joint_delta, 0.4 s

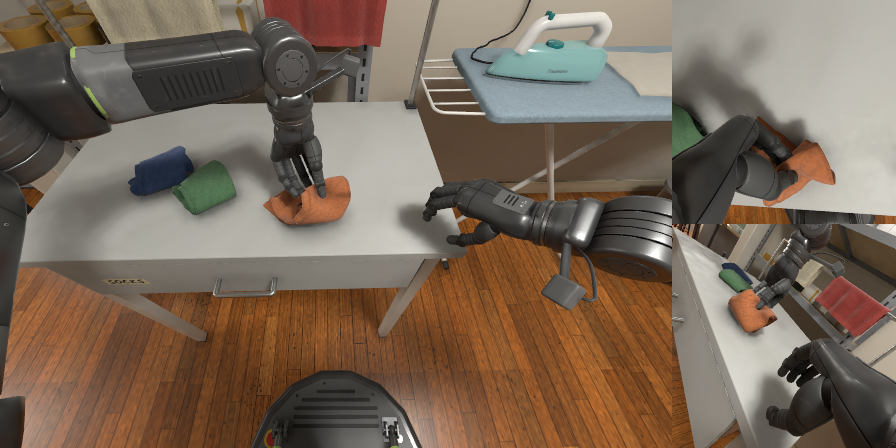R joints 125 84 -126 139 -117 23 -156, 409 -184 878, 28 27 -92, 65 65 39, 40, tips 15 19 125, 21 74 125, 4 75 125, -13 75 122, -27 77 109. L joints 111 22 -97 88 101 -87 95, 489 32 884, -52 -32 -79, -68 -40 61, 3, tips 16 -34 125, 22 -52 126, 7 -52 126, -13 -48 122, -28 -49 109. Torso joints 183. Base. Head 0 46. Camera 153 -2 1254, 57 0 -82, 0 -100 0

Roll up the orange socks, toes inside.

Rt500500499i500500500m500500500r500501500l500500500 L478516508457528501511497t505462481i496523489m498511494r500500500l500499500
